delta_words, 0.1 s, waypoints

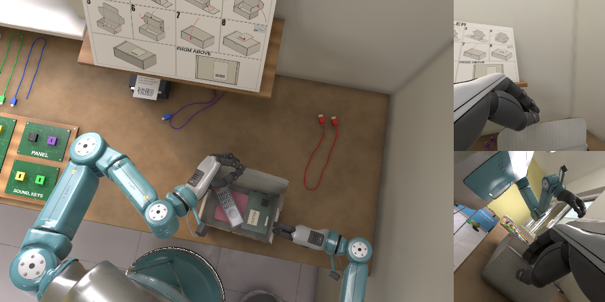R 160 1207 31, -59 78 22, -74 -63 25, 21, tips 15 29 125, 21 65 125, 4 65 125. L 30 965 173, 78 60 18, -11 42 -90, 0, tips 15 -41 124, 21 -51 125, 4 -50 124. Base. Camera 1286, 0 98 22, 100 0 0

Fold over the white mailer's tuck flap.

R right 1 down 5 near 1 tipright 1 close 3t500499500m500494499 L right 15 down 6 away 10 tipnear 6 ccw 11 tipright 2t501496499i500503499m500500501 B500500500
